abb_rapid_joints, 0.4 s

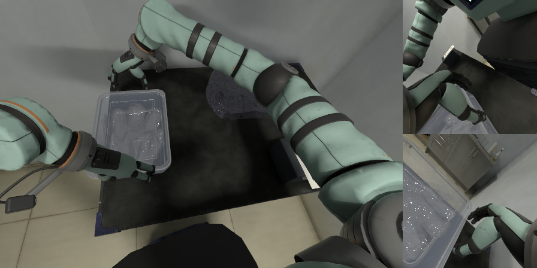R joints 87 33 -51 72 110 -80 -5, 620 10 82, 0 0 -100, 21 98 0, 61, tips 14 2 104, 19 75 106, 3 76 106. L joints 95 65 -78 134 114 -54 -7, 350 50 81, 0 0 -100, 27 96 0, 60, tips 11 -3 104, 18 -76 105, 2 -75 105. Torso joints 126. Base. Head -20 44. Camera 218 -28 461, 44 -25 -86, -33 -94 10
T_ROB_R: MoveAbsJ [86.7,32.9,-51.1,72.0,109.8,-79.9,-5.2], vmax, fine, tool0;
T_ROB_R: g_MoveTo 60.5;
T_ROB_R: Set_thumb [14.5,2.4,104.3];
T_ROB_R: Set_index [19.4,75.4,105.6];
T_ROB_R: Set_middle [3.5,75.7,105.7];
T_ROB_L: MoveAbsJ [94.9,65.1,-77.9,134.3,114.0,-53.7,-7.2], vmax, fine, tool0;
T_ROB_L: g_MoveTo 60.2;
T_ROB_L: Set_thumb [10.9,-2.6,103.9];
T_ROB_L: Set_index [17.9,-75.7,105.2];
T_ROB_L: Set_middle [2.3,-75.1,105.2];
Set_torso [125.7];
Set_base [0.0,0.0,0.0];
Set_head [-19.9,43.9];

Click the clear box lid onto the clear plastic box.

T_ROB_R: MoveAbsJ [89.6,33.2,-50.3,70.3,112.7,-82.8,-4.6], vmax, fine, tool0;
T_ROB_R: g_MoveTo 60.4;
T_ROB_R: Set_thumb [13.4,3.2,104.3];
T_ROB_R: Set_index [19.1,75.2,104.6];
T_ROB_R: Set_middle [3.6,75.7,105.3];
T_ROB_L: MoveAbsJ [97.6,66.8,-76.2,136.2,117.6,-54.8,-5.8], vmax, fine, tool0;
T_ROB_L: g_MoveTo 60.8;
T_ROB_L: Set_thumb [11.5,-2.8,104.0];
T_ROB_L: Set_index [18.1,-75.2,105.0];
T_ROB_L: Set_middle [2.8,-75.9,104.7];
Set_base [0.1,-0.1,0.0];
